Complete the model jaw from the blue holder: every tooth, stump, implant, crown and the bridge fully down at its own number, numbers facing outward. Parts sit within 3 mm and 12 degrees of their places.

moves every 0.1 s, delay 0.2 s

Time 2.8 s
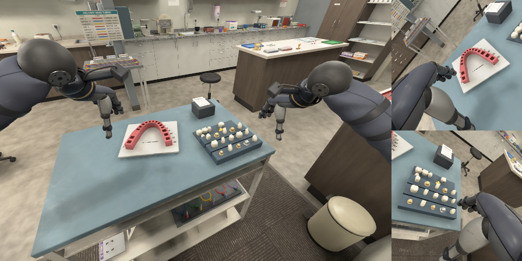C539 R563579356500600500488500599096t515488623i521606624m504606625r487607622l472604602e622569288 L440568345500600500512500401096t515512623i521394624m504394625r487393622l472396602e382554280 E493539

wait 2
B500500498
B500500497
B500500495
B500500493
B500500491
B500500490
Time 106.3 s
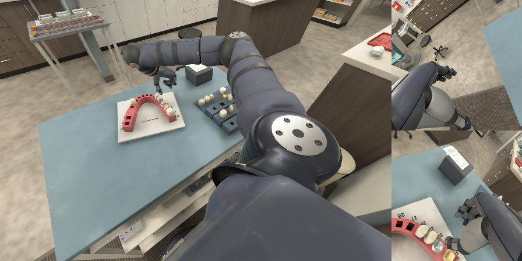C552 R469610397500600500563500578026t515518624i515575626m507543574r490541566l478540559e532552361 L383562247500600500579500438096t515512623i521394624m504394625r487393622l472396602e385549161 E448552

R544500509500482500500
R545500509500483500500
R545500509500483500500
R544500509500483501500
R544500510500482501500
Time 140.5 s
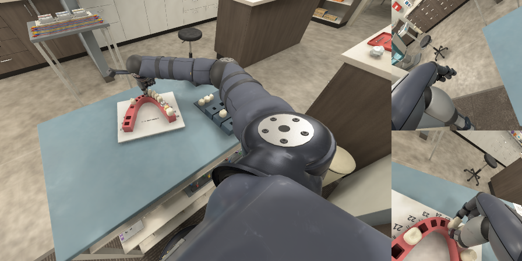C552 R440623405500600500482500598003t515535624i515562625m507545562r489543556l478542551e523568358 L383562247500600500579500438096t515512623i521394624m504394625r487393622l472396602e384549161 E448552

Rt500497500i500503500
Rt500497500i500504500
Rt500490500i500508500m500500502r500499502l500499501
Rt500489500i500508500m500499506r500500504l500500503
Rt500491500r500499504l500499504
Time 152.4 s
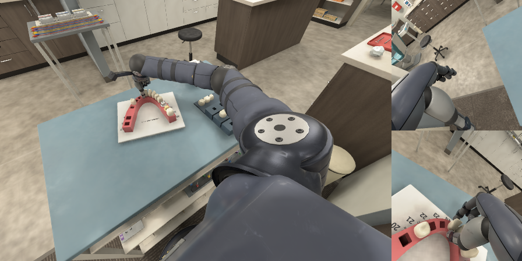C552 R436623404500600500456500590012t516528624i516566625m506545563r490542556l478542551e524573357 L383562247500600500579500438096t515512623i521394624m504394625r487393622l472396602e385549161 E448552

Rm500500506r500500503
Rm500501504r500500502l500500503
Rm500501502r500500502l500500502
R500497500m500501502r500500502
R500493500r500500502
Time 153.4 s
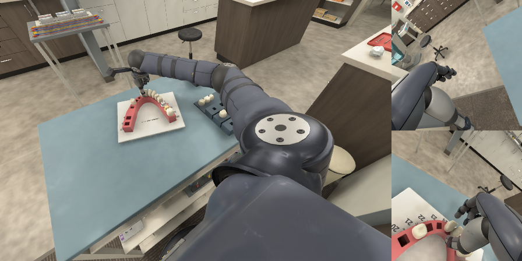C552 R436618404500600500456500590024t515520624i515574625m506544574r490540565l479539559e524571358 L383562247500600500579500438096t515512623i521394624m504394625r487393622l472396602e385549161 E448552

R533483499500498500500
R543490499500498500500
R548496499500498500500
R550499499499497500500e550486494
R550500498499497499500
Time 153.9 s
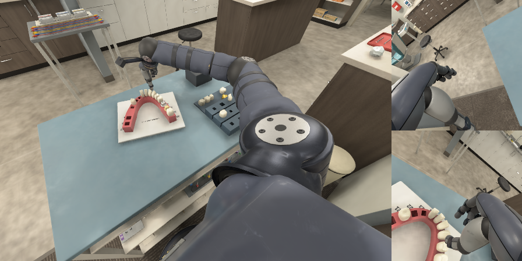C552 R450609404500600500453499588024t515520624i515574625m506544574r490540566l479539559e539567359 L383562247500600500579500438096t515512623i521394624m504394625r487393622l472396602e385549161 E448552

R550499498499498500500
R550500498499498500500
R551500499500497500500
R551500499500497500500
R551500499499498500500
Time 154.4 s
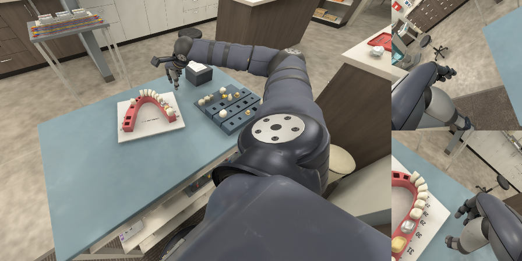C552 R478609403500600500449500586024t515520624i515574625m506544574r490540566l479539559e566559353 L383562247500600500579500438096t515512623i521394624m504394625r487393622l472396602e385549161 E448552

R550499498499498500500
R550499498500497500500
R550500498e526476474
R550500499500498500500e523480474
R550500499499497500500
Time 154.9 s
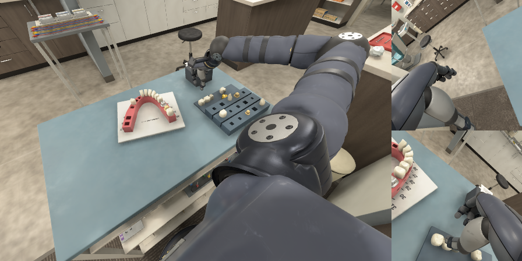C552 R506609402500600500444500583024t515520624i515574625m506544574r490540566l479539559e586544340 L383562247500600500579500438096t515512623i521394624m504394625r487393622l472396602e384549161 E448552

R549502499
R546505499500498500500
R538509499
R528513499500498499500
R518515499
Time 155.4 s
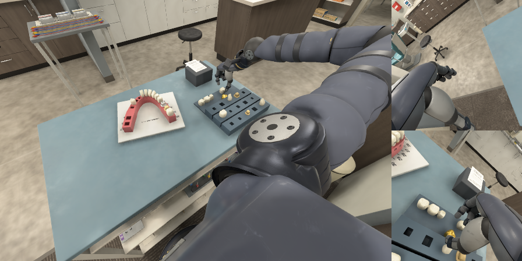C552 R533610402500600500441500581024t515520624i515574625m506544574r490540566l479539559e597534326 L383562247500600500579500438096t515512623i521394624m504394625r487393622l472396602e384549161 E448552

R509513500
R503509500
R500504500
hold
hold
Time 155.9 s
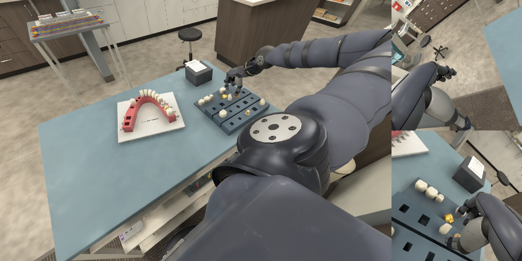C552 R542617401500600500440500580024t515520624i515574625m506544574r490540566l479539559e598534324 L383562247500600500579500438096t515512623i521394624m504394625r487393622l472396602e384549161 E448552

R500505500t500505500i500496500
R499510499i500495500
R499514499t500505500i500495500
R500515500t500504500i500495500
R500514500t500504500i500495500
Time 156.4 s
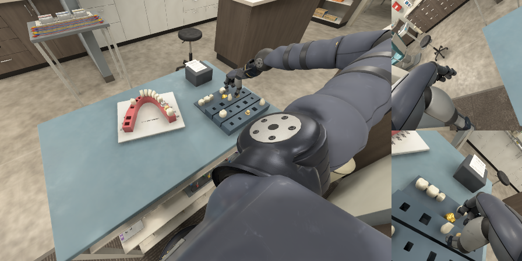C552 R542619401501600500440500580019t515523624i515571625m506544574r490540566l479539559e598534325 L383562247500600500579500438096t515512623i521394624m504394625r487393622l472396602e384549161 E448552

R500511499t500504500i500495500
R500506500t500504500i500495500
R500502500t499504500i500495500
Rt499504500i500494500
Rt499500500i501494500
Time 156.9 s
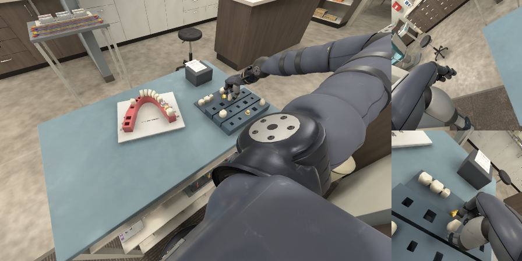C552 R542626401500600500440500580010t515529625i515564626m506544574r490540566l479539559e596536327 L383562247500600500579500438096t515512623i521394624m504394625r487393622l472396602e384549161 E448552

Rt500503499i500497499
Rt501508498i501493498m500500498r500500499l500500499
Rt502514496i501491496m500500497r500500497l500500497
Ri502490496l501500497
R500499500t502513496i502489496m500500497r500500497
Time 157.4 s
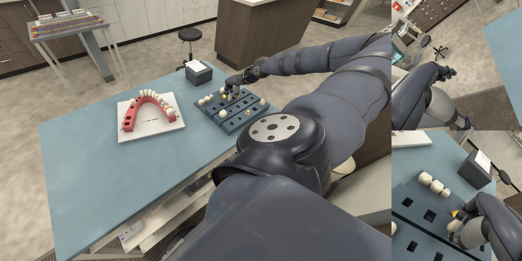C552 R542626401500600500440500580007t515530625i515560626m506544574r490540565l479539559e596536327 L383562247500600500579500438096t515512623i521394624m504394625r487393622l472396602e385549161 E448552

R500495500t501511497i502489497m500500497r500500497l501501498
R500489500m500500497l500500498
R500486500t501510498m500500497r500500497l500500498
R500484500i501490497m500500497r500500497l500500498
R500482499m500500497l500501498
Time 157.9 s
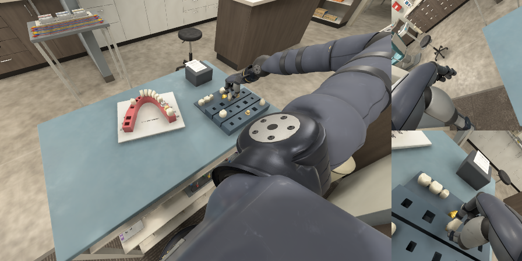C552 R542623401501600500440501580005t515532624i516561626m506544569r490540561l479540555e597535326 L383562247500600500579500438096t515512623i521394624m504394625r487393622l472396602e384549161 E448552

R498479500500499501500t501510497m500500497r500501498l500501498
R494474500500498501500m500500497
R487469500500498500500m500500497l500501499
R473471500499497500500m500501498r499501499l500501499
R460477500499497500500e492507514
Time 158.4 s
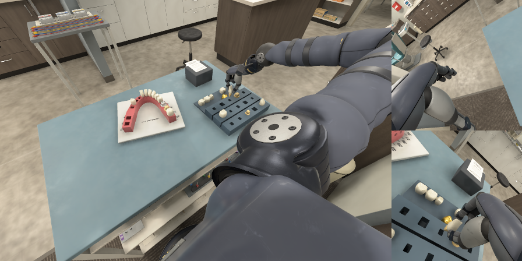C552 R541612401500600500439500579006t515531625i515560626m506544565r491541557l479541552e599533323 L383562247500600500579500438096t515512623i521394624m504394625r487393622l472396602e384549161 E448552

R452487500500497500500
R449495501500496500500r500502499
R448500501500496500500
R448500500501497500500
R448500500501497500500
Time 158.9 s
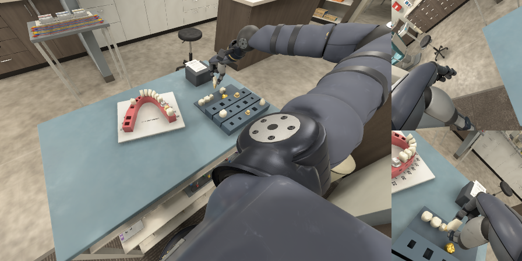C552 R519602401500600499434501575006t515531624i515560626m507545563r490542556l478542551e594537331 L383562247500600500579500438096t515512623i521394624m504394625r487393622l472396602e385549161 E448552

R448500500500496500500
R447500500500496500500
R447500500500497500500
R448500500500497500500
R448500499501497501500
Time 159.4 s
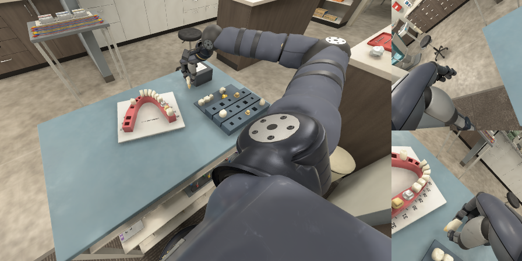C552 R490602401500600500429501570006t515531624i515560626m507545563r490543556l478542551e578551347 L383562247500600500579500438096t515512623i521394624m504394625r487393622l472396602e384549161 E448552

R448499499501496501500
R448499500500496500500e454514514
R448500500500497500500
R448500500501497500500
R450502500501497500500
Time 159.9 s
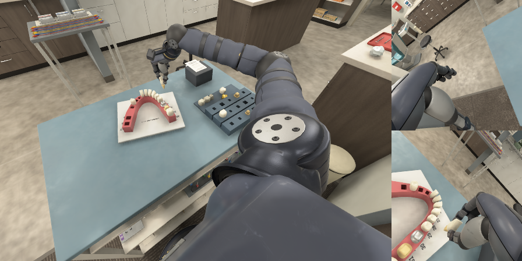C552 R461602401500600499424501565006t515531624i515560626m507545563r490543556l478542551e554563357 L383562247500600500579500438096t515512623i521394624m504394625r487393622l472396602e384549161 E448552

R454504500501497500500
R464510499500497500500
R475516499
R488520500501499501500
R497520500
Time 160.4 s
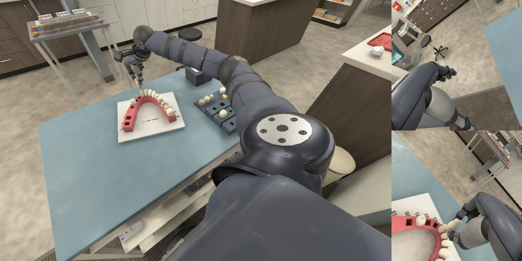C552 R435604401501600499421501561006t515531624i515560626m507545563r490543556l478542551e528568359 L383562247500600500579500438096t515512623i521394624m504394625r487393622l472396602e385549161 E448552

R500517500
R500513500
R500507500
hold
hold
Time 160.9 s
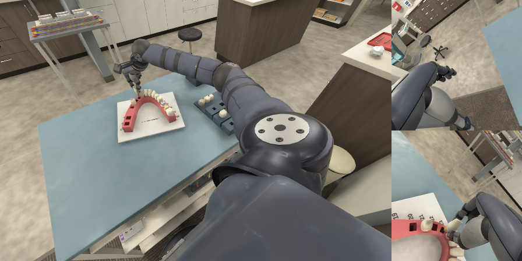C552 R431614401500600500420500560006t515531624i515560626m507545563r490543556l478542551e525572358 L383562247500600500579500438096t515512623i521394624m504394625r487393622l472396602e384549161 E448552

hold
hold
R500501500t501511497i502489497
R500503500t501515496i502486495
R500504500i503485495
R500505500t502516495
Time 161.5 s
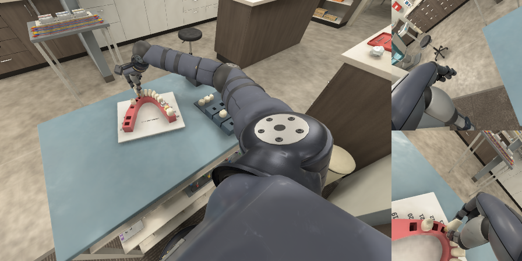C552 R431615401500600500420500560006t515531624i516560626m507545563r490543556l478542551e526572358 L383562247500600500579500438096t515512623i521394624m504394625r487393622l472396602e385549161 E448552

R500506500
R500506500
R500505500
R501505500
R501505500
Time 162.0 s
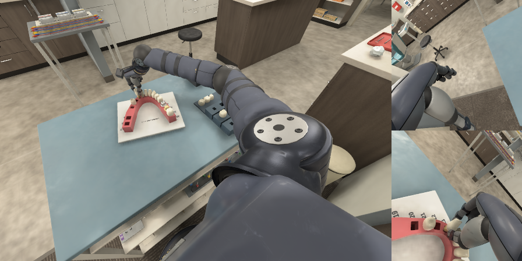C552 R431618401500600500420500560006t515532624i517560626m506545563r490543556l478542551e526573357 L383562247500600500579500438096t515512623i521394624m504394625r487393622l472396602e385549161 E448552

R500505500
R500506500
R500506500
R500505500
R500505499
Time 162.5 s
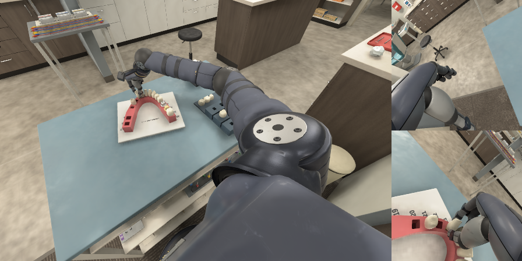C552 R432621401500600500420500560006t515532624i517560626m506545563r490543556l478542551e526574357 L383562247500600500579500438096t515512623i521394624m504394625r487393622l472396602e385549161 E448552

R500505499e500498501
hold
R500502500
hold
hold
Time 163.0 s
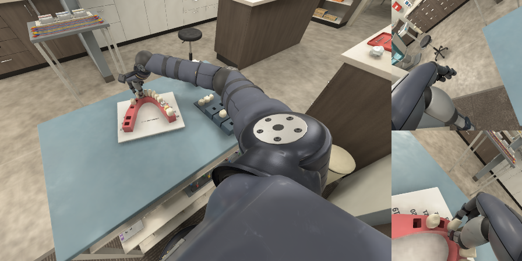C552 R431623401500600500420500560006t515532624i517560626m506545563r490543556l478542551e525574357 L383562247500600500579500438096t515512623i521394624m504394625r487393622l472396602e384549161 E448552

R500500500
Rt503515495
hold
hold
R500500500
hold
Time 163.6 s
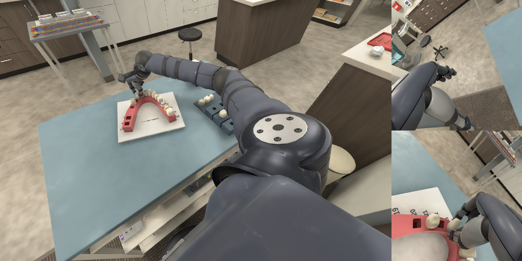C552 R431623401500600500420500560006t515532624i517560626m506545563r490543556l478542551e526574357 L383562247500600500579500438096t515512623i521394624m504394625r487393622l472396602e384549161 E448552

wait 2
Rt502511497i501489496
Rt501503499i500497499
Rt500499500i500501500
Rt500498500i500502500
Rt500497500i500503500
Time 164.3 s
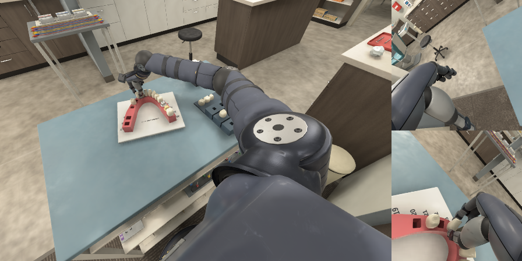C552 R431623401500600500420500560006t516532624i516561626m506545563r490543556l478542551e526574357 L383562247500600500579500438096t515512623i521394624m504394625r487393622l472396602e384549161 E448552

Rt500496500i500505500m500500501
Rt500488500i500513500m500501503r500499502l500500503
Rt500490500i499511500m500498507r500498506l500499504
Rm500498508r500498504l501497505
Rm500498507r500498506l501498505
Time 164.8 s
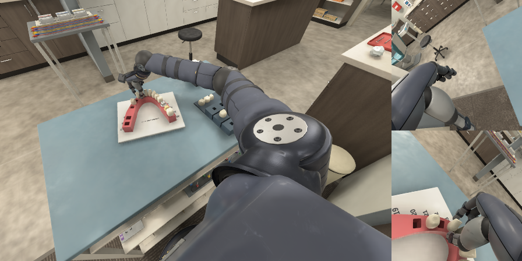C552 R431623401500600500420500560016t516525624i516568626m506545564r490543556l478542551e526574357 L383562247500600500579500438096t515512623i521394624m504394625r487393622l472396602e385549161 E448552

Rm500500504r500499505l500500503
Rm500500503l500500502
R500499500t499500500l500500502
R500495500r500500501
R501491500
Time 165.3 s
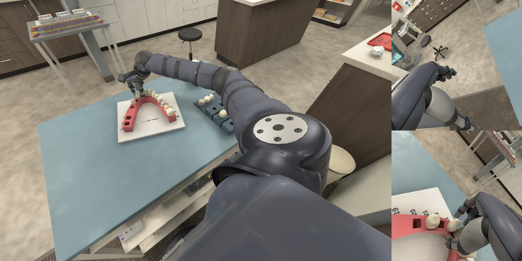C552 R431623401500600500420500560026t516518624i516575626m506543573r490540565l478540558e526574357 L383562247500600500579500438096t515512623i521394624m504394625r487393622l472396602e385549161 E448552

R501487500
R502483499
R509479499500501500500
R519478499500502500500
R532482499500502500500
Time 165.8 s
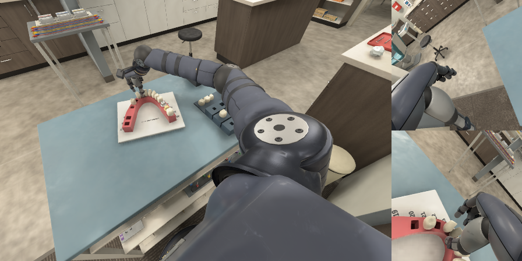C552 R432617401500600500420500560026t515518624i516575626m506543574r490540566l478539559e526572358 L383562247500600500579500438096t515512623i521394624m504394625r487393622l472396602e385549161 E448552

R543488498499502500500
R550494497499503500500
R552498497
R552500497500502499500
R552500497500503499500
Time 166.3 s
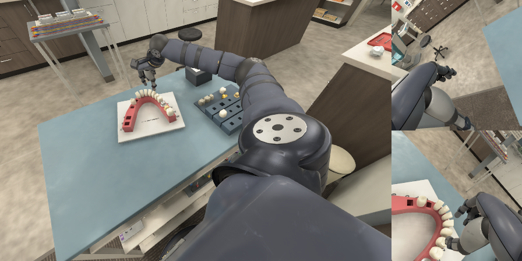C552 R451609400500600500423500564026t515518624i516575626m506543574r490540566l478539559e545568358 L383562247500600500579500438096t515512623i521394624m504394625r487393622l472396602e384549161 E448552

R552500497499503500500
R553500497499503500500
R553500497
R552500497499502500500
R552500497499503500500
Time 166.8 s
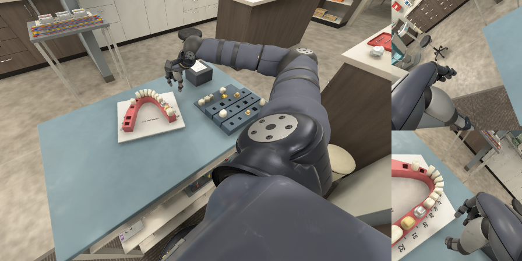C552 R480609399500600500426500568026t515518624i516575626m506543574r490540566l478539559e572556350 L383562247500600500579500438096t515512623i521394624m504394625r487393622l472396602e385549161 E448552

R552500497500503500500e530471473
R552500497500503500500e526473472
R552499498500503500500
R553500497499502499500
R553500497499502500500
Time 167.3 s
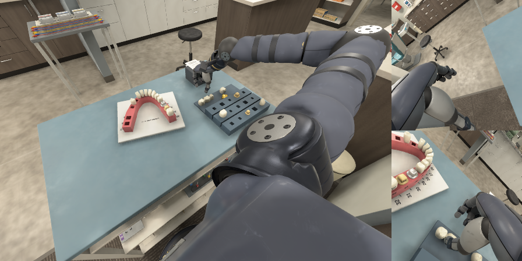C552 R509609397499600500430499571026t515518624i516575626m506543574r490540566l478539559e590539336 L383562247500600500579500438096t515512623i521394624m504394625r487393622l472396602e384549161 E448552

R552500498500503500500
R552500498500503500500
R552500497500503500500
R553500497500503499500
R553500497499502499500
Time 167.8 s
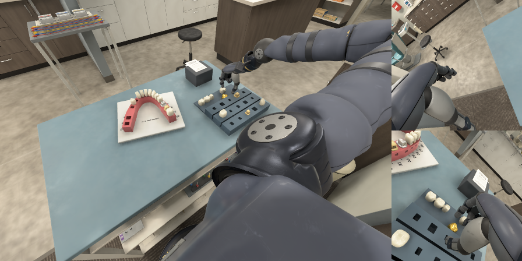C552 R539609396500600500434500575026t515518624i516575626m506543574r490540566l478539559e600529320 L383562247500600500579500438096t515512623i521394624m504394625r487393622l472396602e385549161 E448552

R552500497499502500500
R549503497500502500500
R544507498500502499500
R535511498500502499500
R525515499500502500500
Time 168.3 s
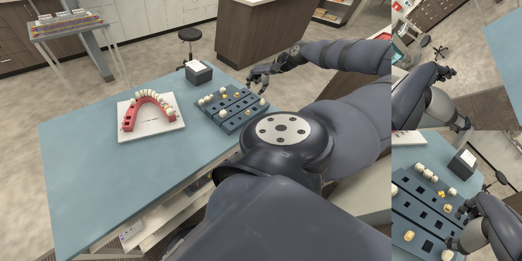C552 R568609394500600500437500578026t515518624i516575626m506543574r490540566l478539559e608534306 L383562247500600500579500438096t515512623i521394624m504394625r487393622l472396602e384549161 E448552

R513515499
R505512500
R501506500
hold
hold
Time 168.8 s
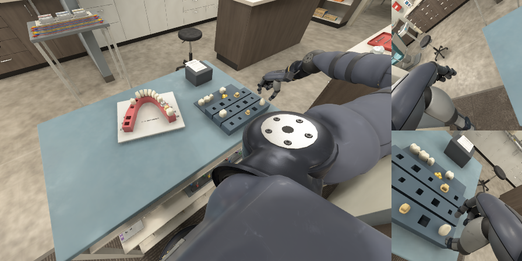C552 R579616393500600500439500579026t515518624i516575626m506543574r490540566l478539559e609539303 L383562247500600500579500438096t515512623i521394624m504394625r487393622l472396602e384549161 E448552

R500500500t500501500i499498500
R500505499t500505500i499493499
R500510499
R500513499t500505500i500493500
R500514500t500504500i500495500
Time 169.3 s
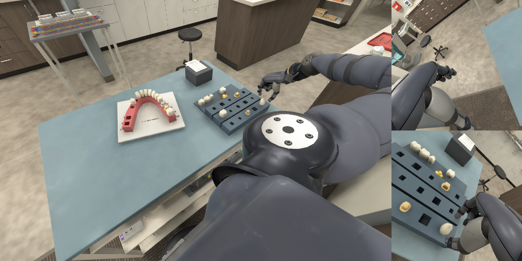C552 R580618393500600500439500579021t515521624i515571625m507543574r490540566l478539559e610540304 L383562247500600500579500438096t515512623i521394624m504394625r487393622l472396602e384549161 E448552

R500514500t500504500i500495500
R500512499t500504500i500494500
R500506499t500505500i501495500
Rt500505500i501495500
Rt500501500i500498500
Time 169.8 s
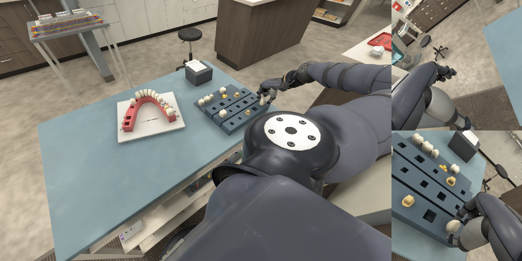C552 R580625393500600500439500579011t515527624i515563626m507543574r490540566l478539559e609543305 L383562247500600500579500438096t515512623i521394624m504394625r487393622l472396602e384549161 E448552

Rt500504499i500494499m500500499
Rt501508498i501490497m500500497r500500497l501500498
Rt501512497i502488496
R500500500m500500497r500500497l501500497
Rt501514496i502488496m500500497r500500497
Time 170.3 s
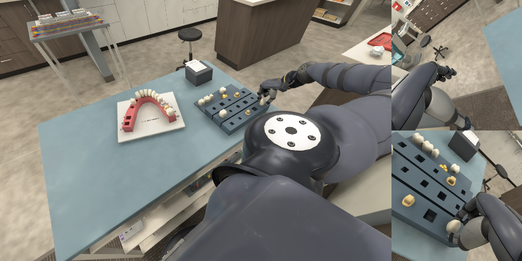C552 R580625393500600500439500579008t515528625i515561626m507543572r490540564l479539558e609543305 L383562247500600500579500438096t515512623i521394624m504394625r487393622l472396602e384549161 E448552

R500499500t501513497m500500497r500500497l500500498
R500495500t501512497i502489497m500500497r500500497l500500498
R500489500t501511497m500500497r500500497l500500498
R500485500i502490497m500500497l500501498
R500483500i501490497m500500497r500501497l500501498
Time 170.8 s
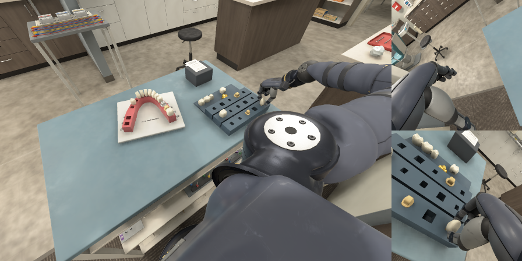C552 R580624393500600500439500579008t515529624i516560626m507544568r490540560l479540555e609543305 L383562247500600500579500438096t515512623i521394624m504394625r487393622l472396602e384549161 E448552

R499482500t501510498m500500497l500501498
R498479500500499500500l500501498
R493473500500497500500m500501498r499501499
R485469500500496500500l500501499
R471471500500495500500
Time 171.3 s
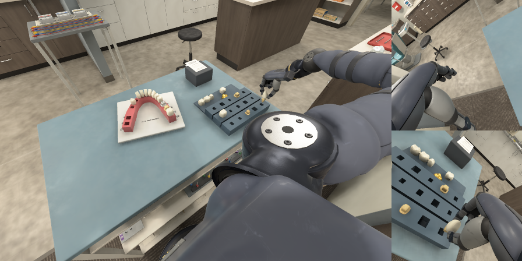C552 R579613393500600500438500579008t515529625i515561626m507544564r490541557l478541552e610539303 L383562247500600500579500438096t515512623i521394624m504394625r487393622l472396602e384549161 E448552

R458478501500495500500r500502499
R450489501499494500500
R447496501499494500500
R446500502500494500500
R446500502500494501500
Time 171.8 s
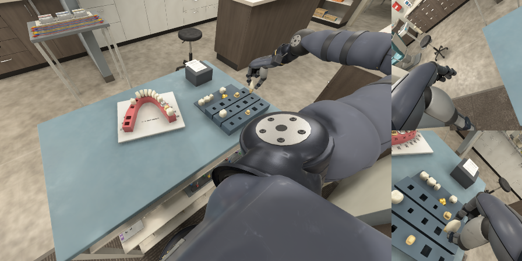C552 R558602393500600499431501572009t515529625i515561626m507545563r490543556l478542551e607532307 L383562247500600500579500438096t515512623i521394624m504394625r487393622l472396602e385549161 E448552

R446500501500494501500
R447500501501495500500
R446500501501495500500
R446500501500494501500
R447500500500494501500
